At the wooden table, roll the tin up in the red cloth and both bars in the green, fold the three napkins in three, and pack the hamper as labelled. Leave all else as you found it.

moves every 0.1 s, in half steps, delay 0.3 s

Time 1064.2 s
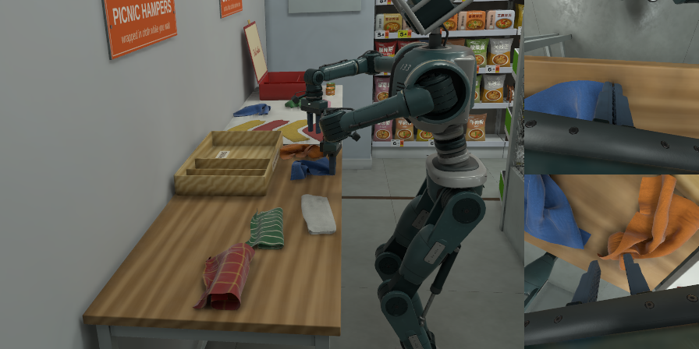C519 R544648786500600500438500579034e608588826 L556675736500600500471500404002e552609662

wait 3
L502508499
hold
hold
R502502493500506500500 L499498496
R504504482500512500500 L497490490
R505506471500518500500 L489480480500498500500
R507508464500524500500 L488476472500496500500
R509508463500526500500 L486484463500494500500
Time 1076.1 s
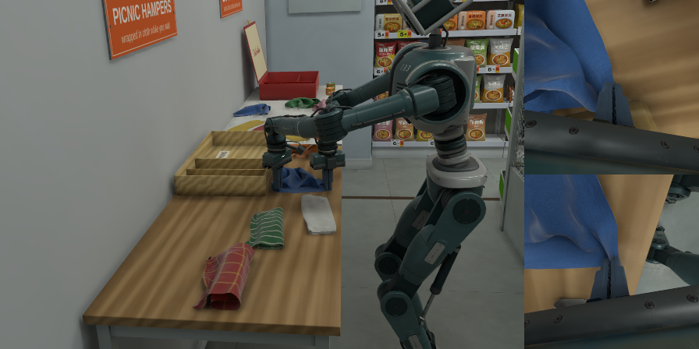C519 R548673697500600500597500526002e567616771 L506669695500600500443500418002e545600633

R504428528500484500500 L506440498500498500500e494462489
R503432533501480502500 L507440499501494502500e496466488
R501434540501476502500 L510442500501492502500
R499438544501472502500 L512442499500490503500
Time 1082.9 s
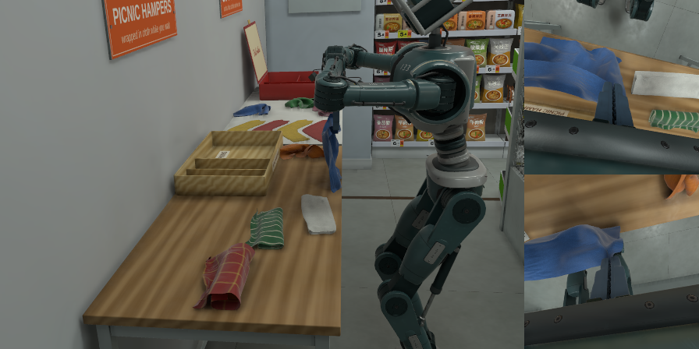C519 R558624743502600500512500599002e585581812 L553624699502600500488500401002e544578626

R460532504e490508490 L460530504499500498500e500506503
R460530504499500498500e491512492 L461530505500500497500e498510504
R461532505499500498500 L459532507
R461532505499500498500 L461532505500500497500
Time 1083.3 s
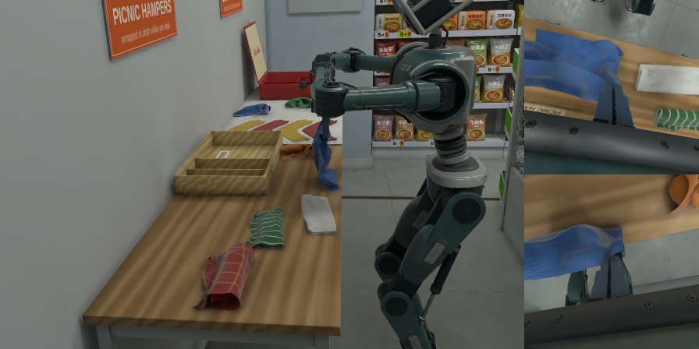C519 R550630743504600500512500599002e583583811 L545630700503600499487499401002e544581626

R461532505 L461532505
R460530504500500497500 L461532505
R460532504 L461532505500500500500
R460532504 L461530505
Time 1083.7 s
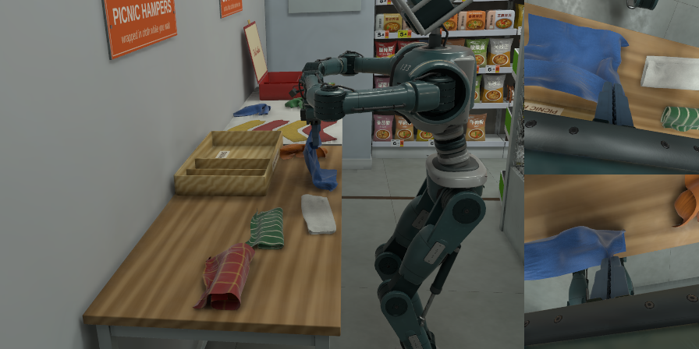C519 R542637745505600499512500599002e581586809 L537637701506600499487500401002e544585628

R461532505 L459532507
R459530507 L459532507
R460532504 L460532504
R460532504 L461530505500500500500
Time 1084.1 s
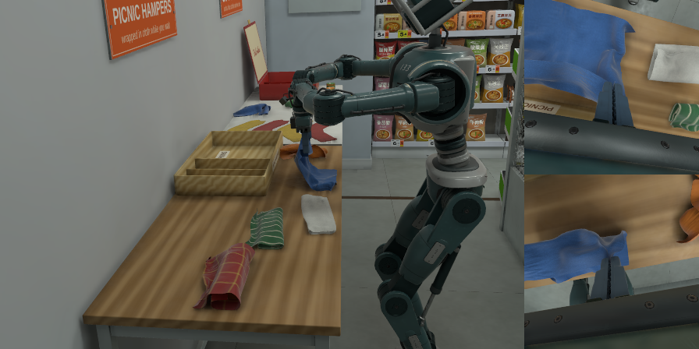C519 R534644746507600499512500599002e578589805 L528644702506600499487500401002e543588630

R461532505500500500500 L459530507
R461532505 L461530505
R464530503 L465530504500500497500
R468524505500500500500 L470524504
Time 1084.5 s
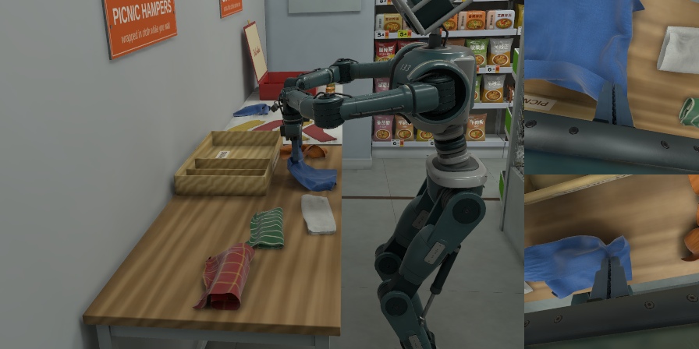C519 R524651747507600499512500599002e575592801 L519651704506600499487500401002e543592634

R475518504 L475518504
R484512502 L483512501
R492506499 L493508501
L497502500
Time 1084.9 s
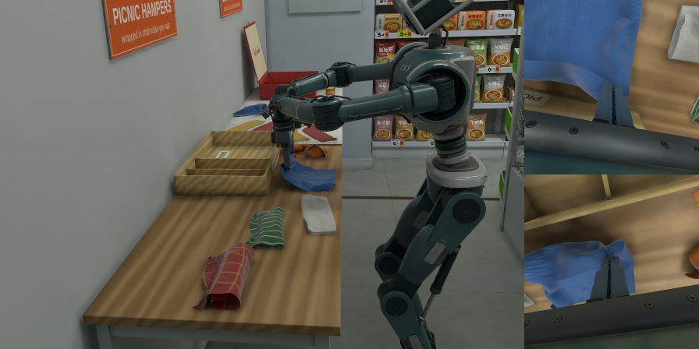C519 R519656748508600499512500599002e572595797 L513655704508600499487500401002e544594638

hold
hold
hold
R507502499e501492504 L506502498500498503500
R513506497500500503500 L513506494e500496484
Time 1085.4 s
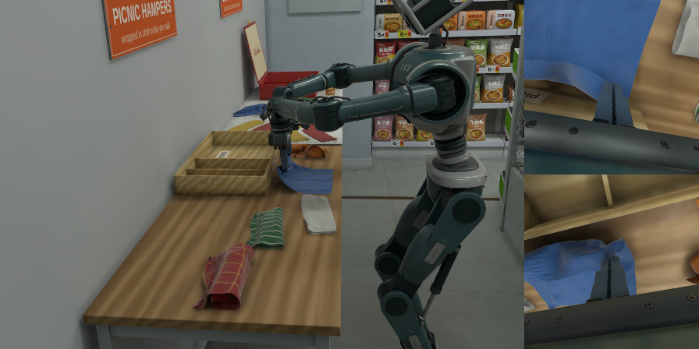C519 R518657747507600499512500599002e572595796 L512656704508600499487500401002e544595639

R520508497 L520510489500500503500
R526512495501500504500 L524512489501500504500
R529516495501500504500 L527516489501500504500
R526516495 L527516489
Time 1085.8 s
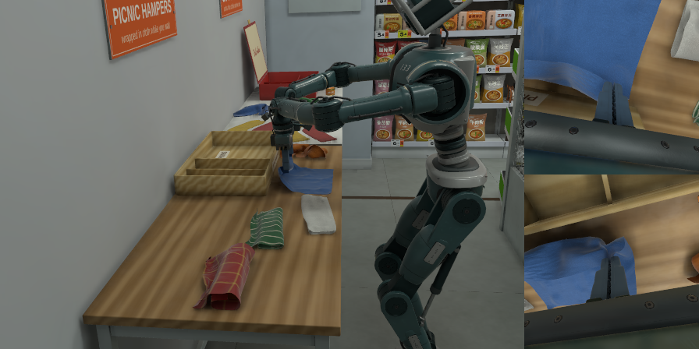C519 R521658747506600499512500599002e573594798 L515658703505600499488500401002e544594637

R525516496500500503500 L525516490501500502500
R525520496 L527520492501500504500
R526522497500500503500 L525522493
R525522496500500503500 L523522494
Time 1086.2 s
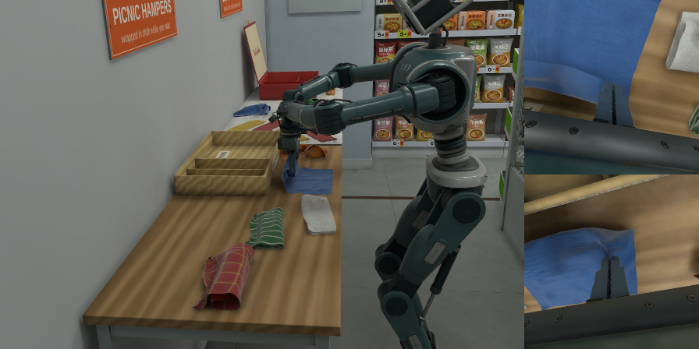C519 R525661746503600499512500599002e575596801 L520661701503600500487500401002e544596632

R523522497 L521524494501500502500
R520526497501500502500 L519526495
R516528498 L518528496
R513530497 L514528499
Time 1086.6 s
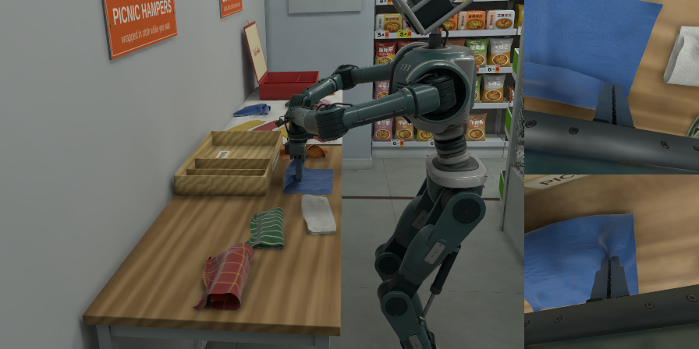C519 R531665745501600499513500599002e578598803 L525665699501600500488500401002e545599629

R509528498 L510528500
R507526499 L504526499
R503518500 L500520500
R500514500 L500512500
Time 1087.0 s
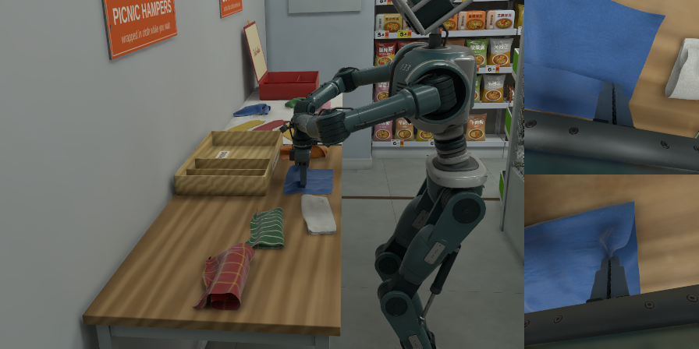C519 R533672745501600500512500599002e579601803 L528671699500600500487500401002e546602628

L501506502
hold
hold
L500500500
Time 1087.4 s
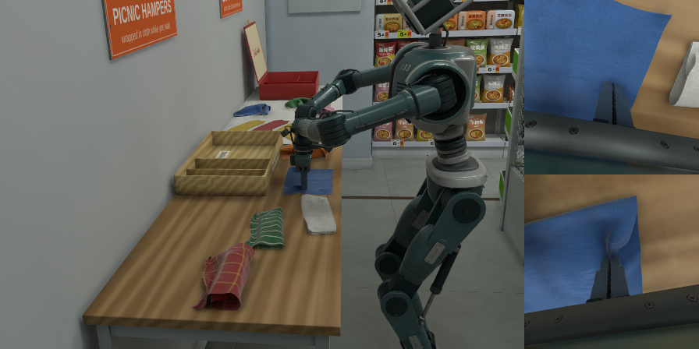C519 R534675745501600500512500599002e579603803 L528674699500600500488500401002e546603628

R500500500
R500502500 L500502500
R500504500 L500504500
hold
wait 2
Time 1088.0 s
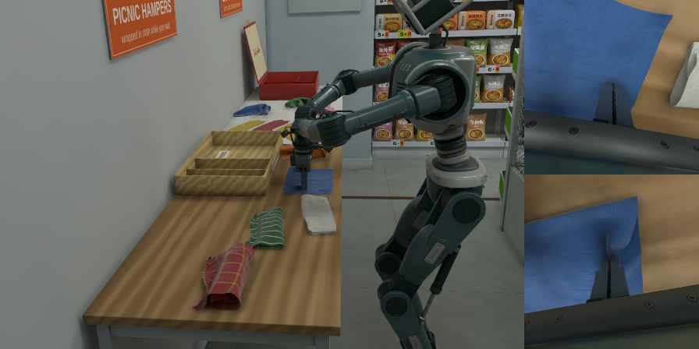C519 R534675745501600500512500599002e579603803 L528675699500600500487500401002e546604628

R501500507500500500532 L499500493500500500532
R501500514 L499500486
R502500519 L498500481
R504500518 L496500482
R501500512 L499500488
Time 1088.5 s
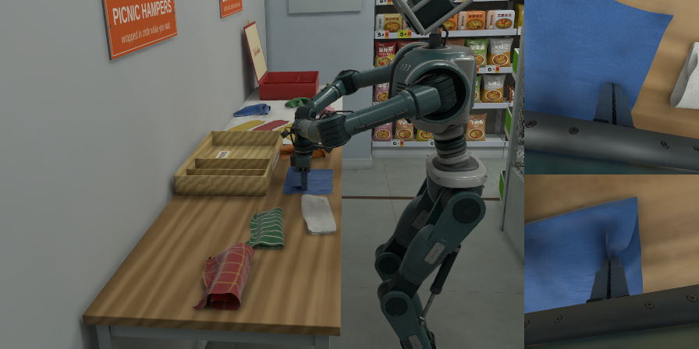C519 R534675746501600500512500599008e580603804 L528675698500600500487500401009e547603627

hold
hold
hold
R497488500 L497488500
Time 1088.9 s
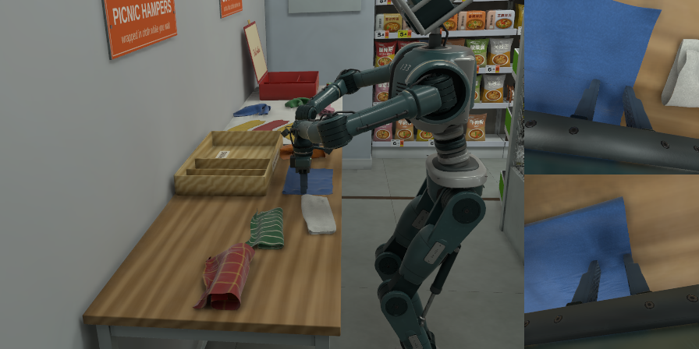C519 R534675749501600500512500599033e581603805 L528675695500600500487500401034e547603625

R494476499 L493476501e494480502
R483466501 L482466504
R472466504 L472468507
R458478505 L458478508
R450492504 L449492510
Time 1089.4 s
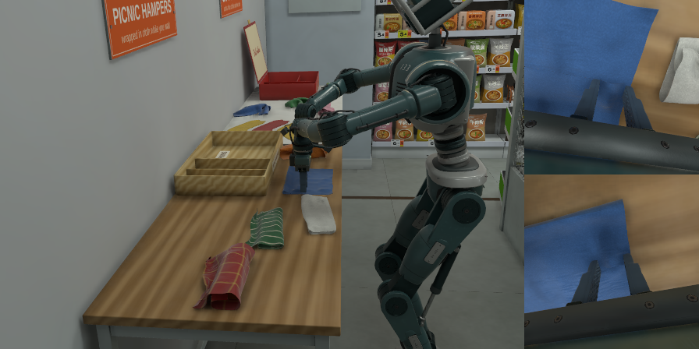C519 R533672748501600500512500599034e580601805 L527672695500600500487500401034e546600625

R450502504e479496476 L452500510
R455502505e480494478 L457502511
R467502503 L468502508
R478500502 L478502505
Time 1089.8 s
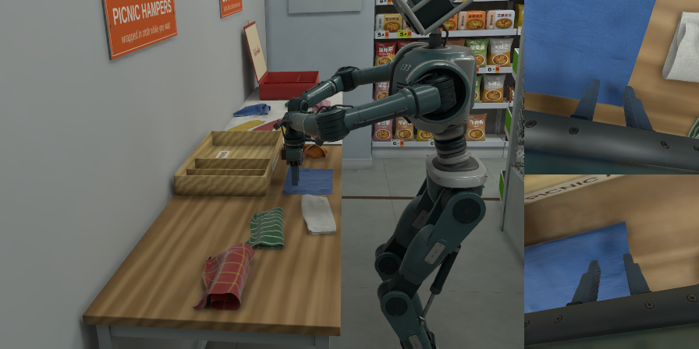C519 R524668749501600500512500599034e576600801 L518668697501600500488500401034e545599630

R487500500 L488500501
hold
hold
hold
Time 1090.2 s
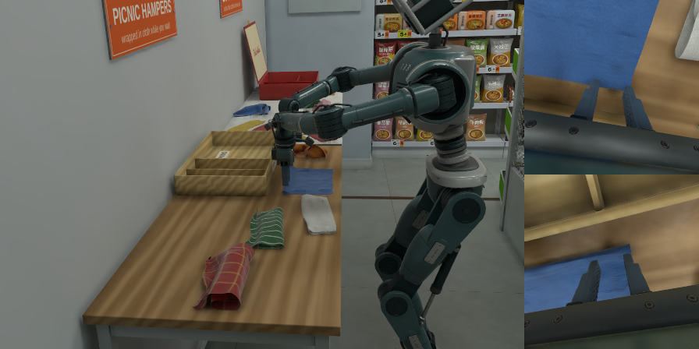C519 R518668750501600500512500599034e574599799 L512668698501600500487500401034e545599633

R501506502 L500506500
R501510502 L499510498
R501516504 L500516497
R500520503 L500520497
R500520503 L500520497
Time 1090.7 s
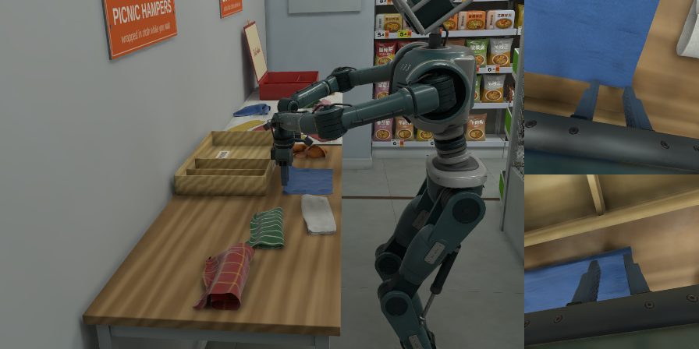C519 R518669750501600500512500599034e574600799 L512669698501600500487500401034e545600633

R501518502 L499518498
R500514503 L499514498
R500510503 L500510497
hold
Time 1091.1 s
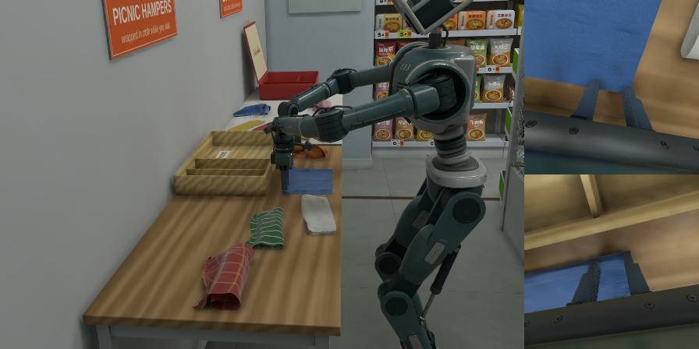C519 R518673751501600500512500599034e574602798 L512672698501600500487500401034e545601633

L500500500
hold
hold
R500502500 L500502500
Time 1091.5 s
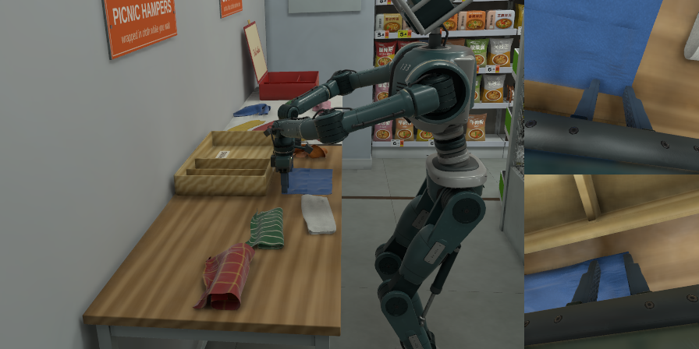C519 R518674751501600500512500599034e575602798 L512674697501600500487500401034e546602633

R500504500 L500506500
R500508500 L500508500
R500508500 L500508500
R502510499 L500510500
hold
R500510497 L500510503
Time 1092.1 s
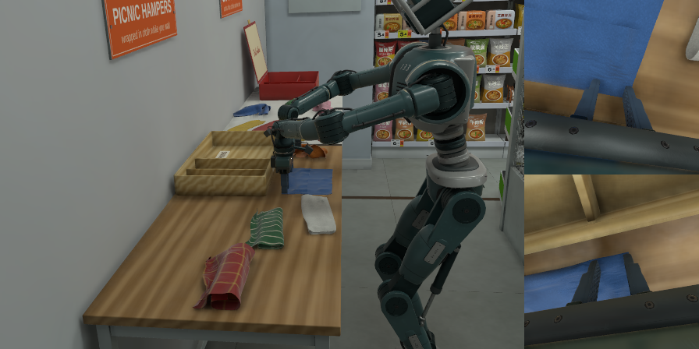C519 R518675751501600500512500599034e575603798 L512675697500600500488500401034e546603633

R499510493 L501510507500500500500
R500510487 L501508512
R499510486 L503508513
R500510487 L501508512
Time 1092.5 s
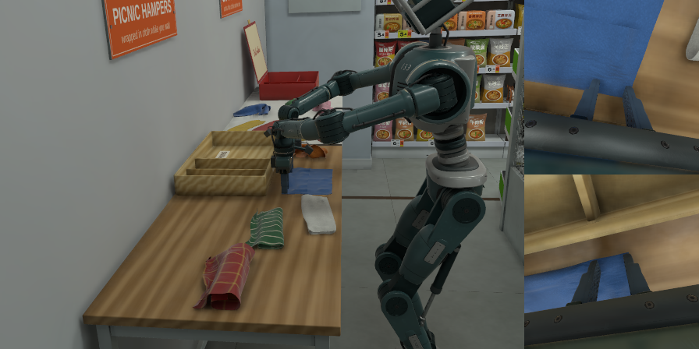C519 R518675751500600501513499599034e574603797 L512675698500600500488500401034e546603634

hold
hold
hold
hold
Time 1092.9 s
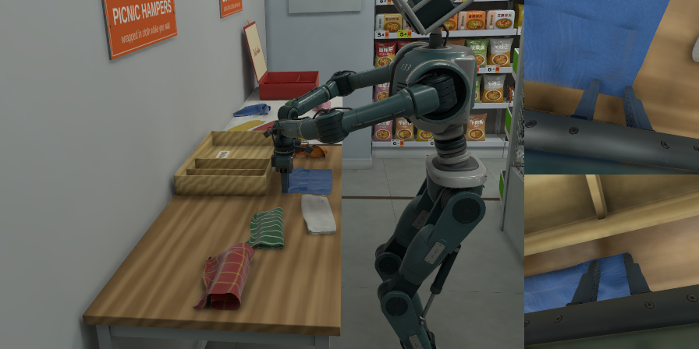C519 R518675749500600501512499599034e573603796 L512675700500600500488500401034e546603636

hold
R502510499497500500490 L500508500500500500490
R502510499497500500490 L500510500500500500490
R502508499499500498490 L501510502502500499490
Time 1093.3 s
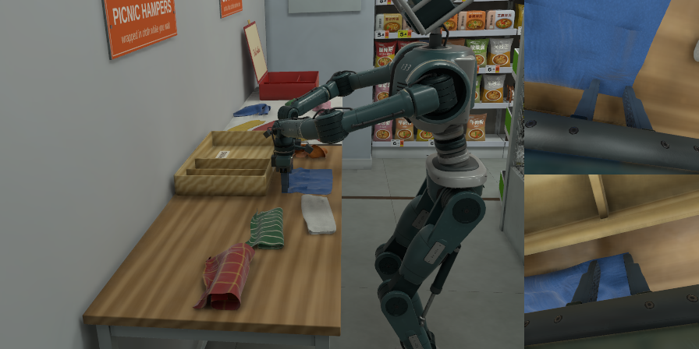C519 R518675749500600501512499599034e573603796 L512675700500600500488500401034e546603636

R502508499499500498490 L503508500502500499490
R500510497499500498490 L502508499502500499490
R502510499500500500492 L500510500500500500492
R502510499500500500493 L500510500499500498493
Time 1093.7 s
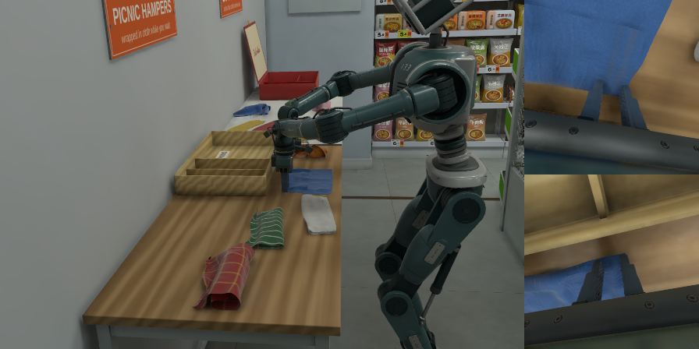C519 R518675749501600500512499599015e573603796 L512675700500600500488500401015e546603636

hold
R501508502499500498495 L502508499500500500495
hold
R501510502 L500510497
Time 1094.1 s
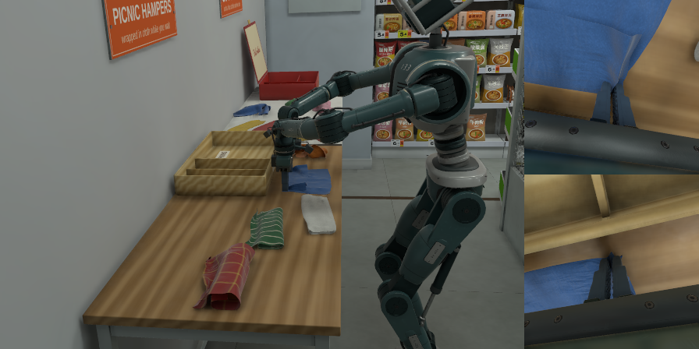C519 R518675748500600501512499599005e573603796 L512675700500600500488500401005e546603636

hold
hold
hold
hold
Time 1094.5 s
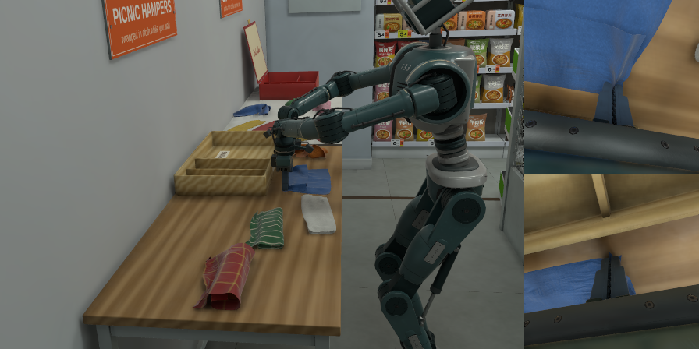C519 R518675748500600500512500599002e573603796 L512675700500600500488500401002e546603636

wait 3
R501502502500500500500 L500502497
R503492500500500503500 L502492496500500500500
R504478499501500507500 L503480495501500504500
R509466498502500509500 L508468494501500507500
R512464499501500512500 L511466494500500510500
R514468499503500513500 L513468494501500514500
R517470499502500516500 L516470495501500517500
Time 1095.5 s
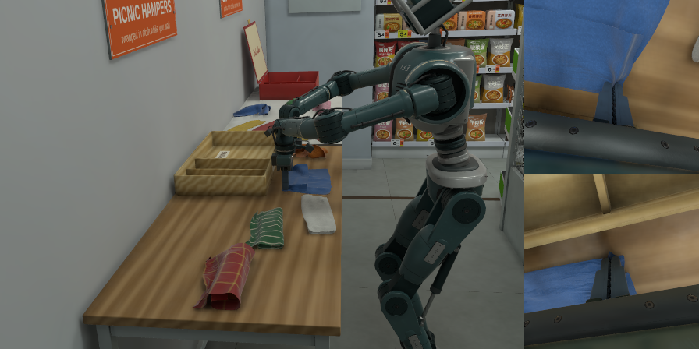C519 R518672748497600500512500599002e575601799 L512672700498600501488500401002e545601633

R520472499502502516500 L519470495501500517500
R523474500502502519500 L522474495502500519500
R524476499505500522500 L523478494502498522500
R527480499504500525500 L525480496503500523500
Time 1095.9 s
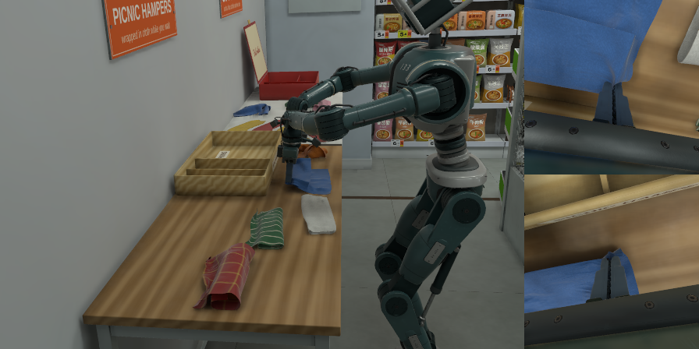C519 R521665747486599501512501599002e579599804 L516665699487599502487500401002e545598627

R527482499504500525500 L526482495503500526500
R530486499505500526500 L529484495502500529500
R530488499504500528500 L529488495502500529500
R530492499504502528500e521504517 L529492495503500526500
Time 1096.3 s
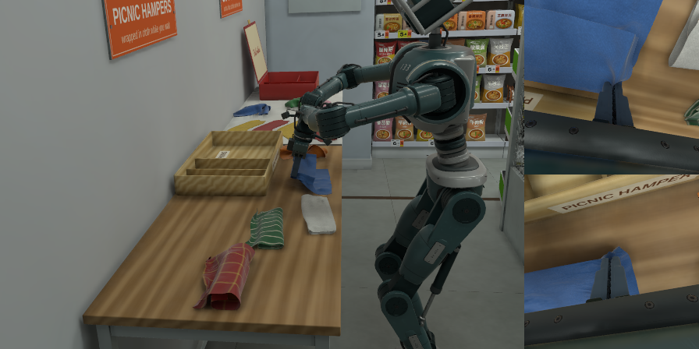C519 R527660747470595503512501599002e583598809 L520660699471596504487501401002e546596623

R532496498504502528500e517506512 L531494494503498526500
R532498498505500526500 L531496494503498526500
R533500500505500526500 L532500495503500526500
R533502500504502525500 L532504495501500524500e498510514
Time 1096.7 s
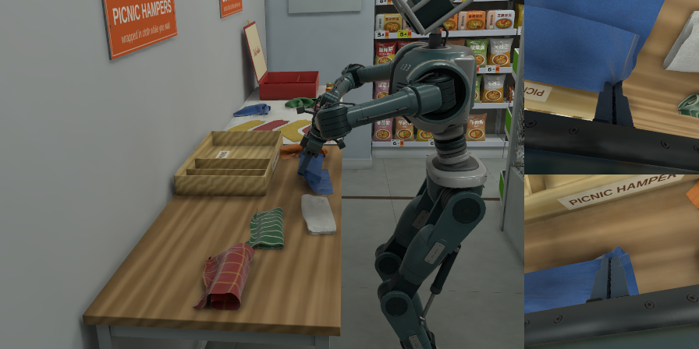C519 R533658746450586506512501599002e588599813 L527657698450587506488500401002e546596621

R533506500503502523500 L532506495501500524500
R530510499503502523500 L531508494503500523500
R530512499505502522500 L532512495502500522500
R530514499505500522500 L529514495502498522500
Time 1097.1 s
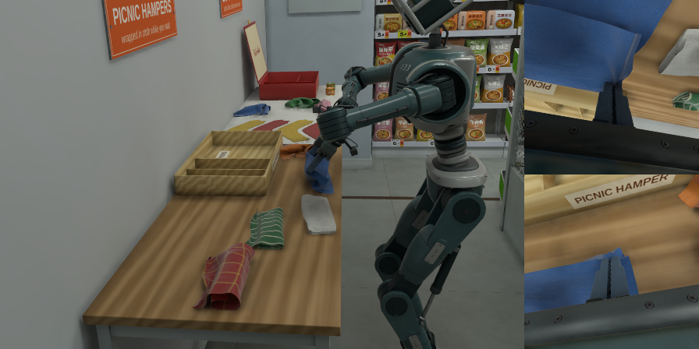C519 R539658745437577507512500599002e591603814 L533657697437577508487500401002e546598623

R528518500505500522500 L526518495502498522500
R527522502503502520500e508530491 L526520495501500520500
R526524500502502519500 L525522496501500520500
R523526500504502518500 L523526494501498517500
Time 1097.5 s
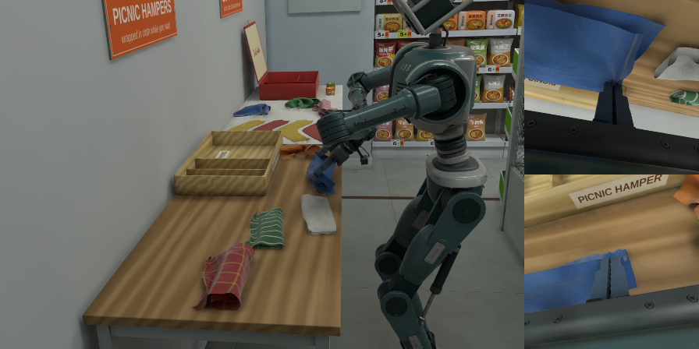C519 R545660744425565508512500599002e594610813 L540660696425566510487501401002e547604628

R521528501505502516500 L522528495500498516500
R518528501503502513500 L518528496500498513500
R516526500503500510500 L515526496500500513500
R511520501503500508500 L509520495
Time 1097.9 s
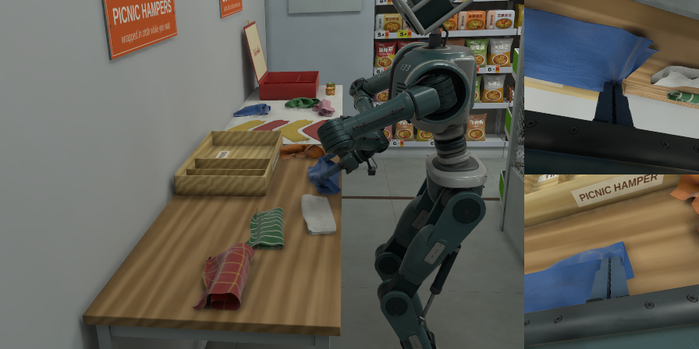C519 R550664744417554510512501599002e596616811 L545664696417555511487501401002e549611633

R507514502502502506500 L508514497499500506500
R505510503
L500504497498498501500
hold
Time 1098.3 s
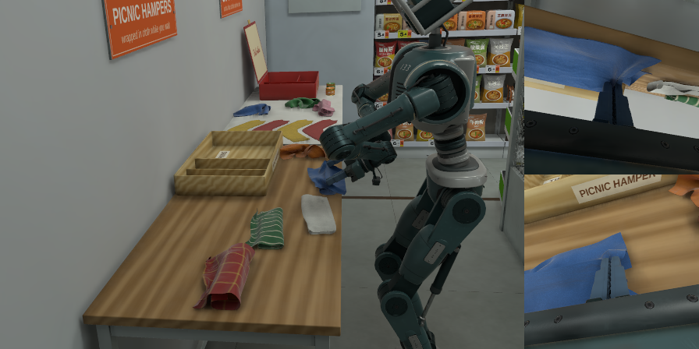C519 R553668743413548510512500599002e597620810 L548668695413549512487501401002e550615635

R500502503 L499504498
L499502498
R500496503500500497500 L499496498498500497500
R497490502501500494500 L496490498498500494500
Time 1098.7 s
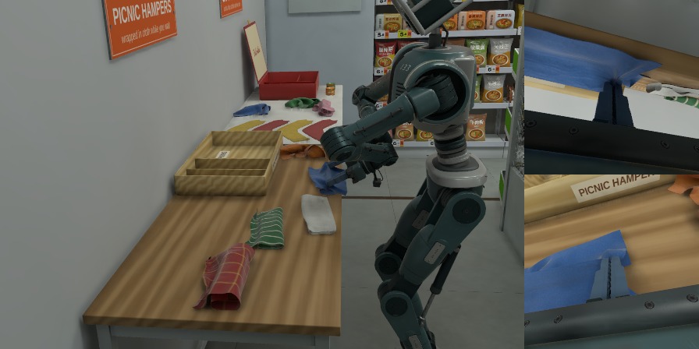C519 R554669743412547510512501599002e598620809 L548669695413547512487501401002e550616636

R494482502501500492500 L494484499497498490500
R494478502501502489500 L494480499496498488500
R497478502500502487500e489478509 L494478499496500488500
R498482501500500490500 L496480501497500490500
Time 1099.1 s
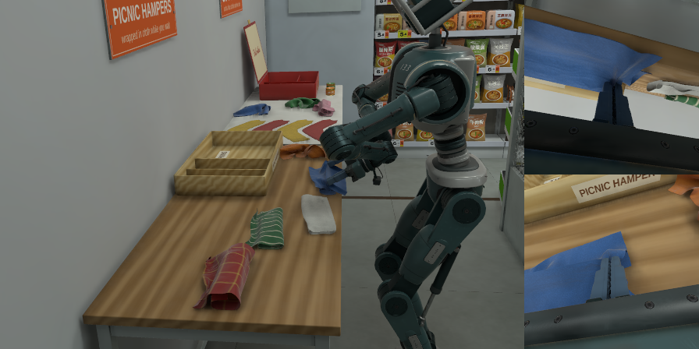C519 R553667743414550510512500599002e597619810 L548667695415551511487501401002e550614634

R498486501499500493500 L497486500
R498490501501500494500 L497490500499500496500
R498494501
L499498498499500498500
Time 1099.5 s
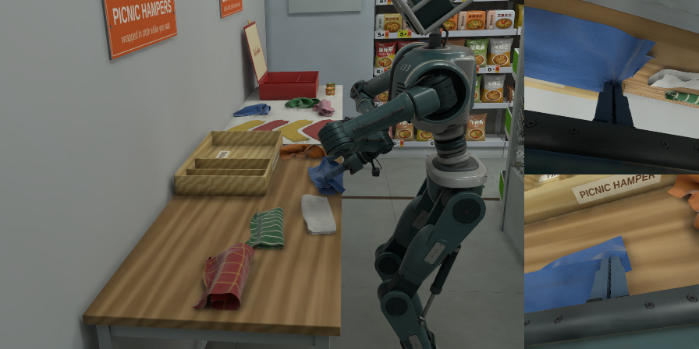C519 R553663743418556510512500599002e596615812 L547662695418557511487500401002e548610632

hold
hold
R497500500 L499502498
R496500498 L495502497 B498499500
R491500495 L489500493 B496497500
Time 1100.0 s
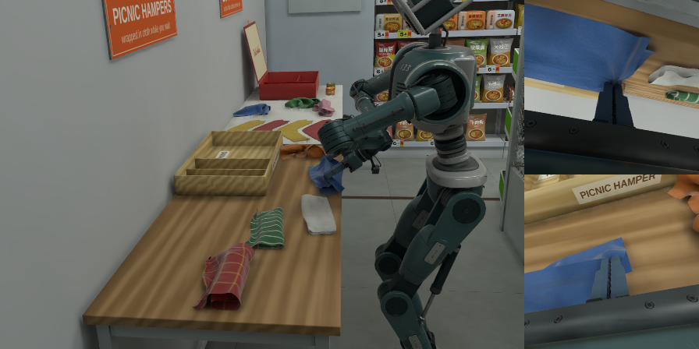C519 R553662743419557510512500599002e596614812 L547662695419558511487500401002e548610632

R487500493 L488500492 B494495500
R483500491 L484500490 B492494500
R480500488 L479500486 B491493500
R479500486 L478500485 B490492500
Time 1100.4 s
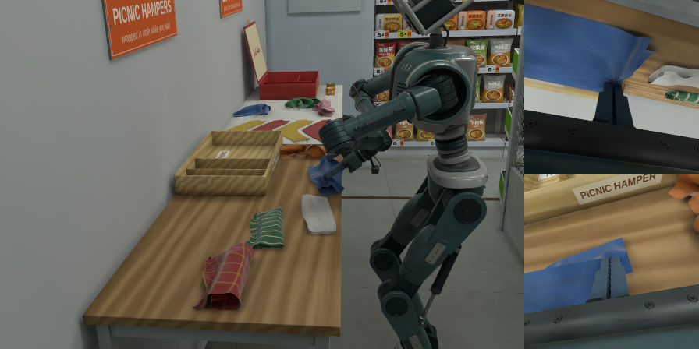C519 R552662743419557510512500599002e596615812 L547662695419558511487500401002e549609631

R476500486 L475500484 B489491500
R473500485 L474500483 B487490500
R472500484e478498485 L474500483500498500500 B487490499
R474500483e476496483 L472500481 B487491499
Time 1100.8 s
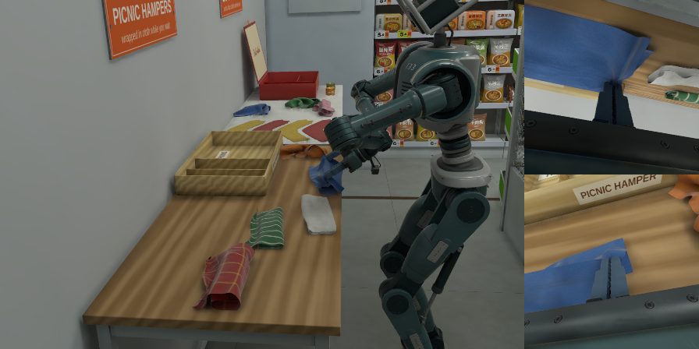C519 R552662743419557510512500599002e597616812 L546662695419558511487500401002e554606629

R475502484 L474500483 B488491500
R475500484 L475500484 B489491500
R477500487 L479500486 B490492500
R481500489 L480500488 B491493500
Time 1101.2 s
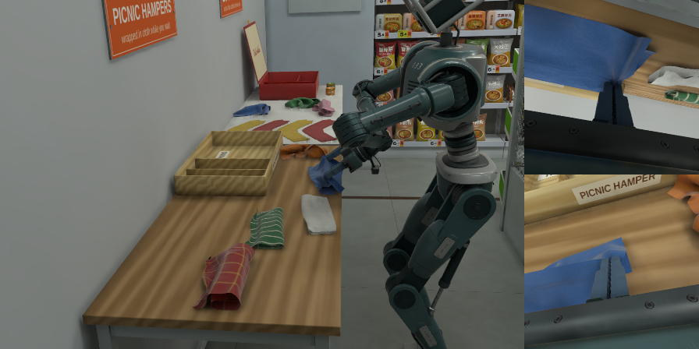C519 R552662743419557510512500599002e599615811 L546662695419558510488500401002e560603627

R484500490 L483500488 B493494500
R488502492 L487500490 B494496500
R492502496 L492500496 B496498500
R496500498
